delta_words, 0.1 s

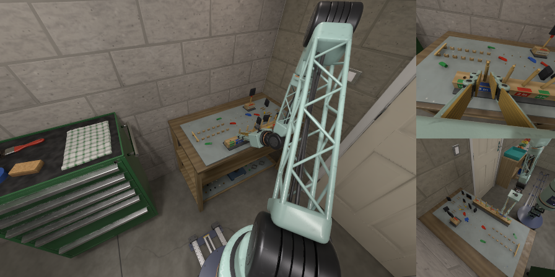R 234 757 809, -39 57 72, 88 0 48, 26. Base. Camera 860, 0 70 72, 100 0 0

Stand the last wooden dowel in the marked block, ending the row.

R right 6 up 26 near 10 tipnear 2 tipright 3 B500500500
